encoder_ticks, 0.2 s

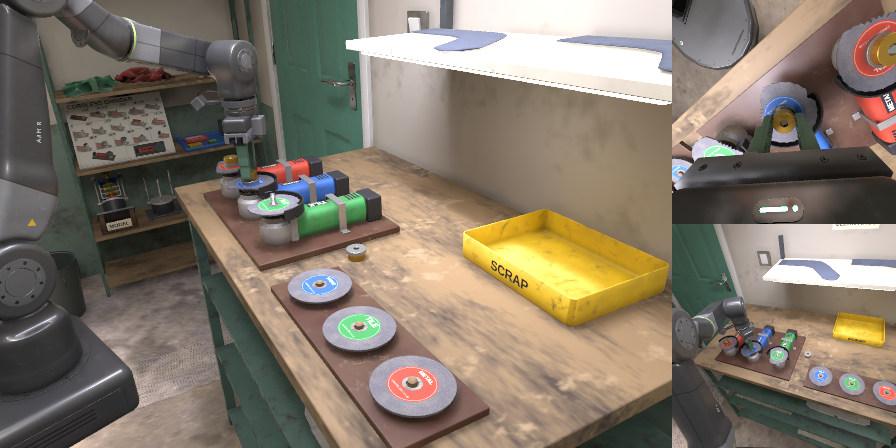R joints -10 27 80 0 73 61, 546 19 124, 0 0 -100, 77 63 0, 31. Torso joints 360. Base. Camera -53 -884 474, 62 67 -42, 71 -70 -7
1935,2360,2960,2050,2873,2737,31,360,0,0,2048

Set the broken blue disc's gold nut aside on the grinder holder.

1934,2358,2964,2049,2868,2419,1,360,0,0,2048
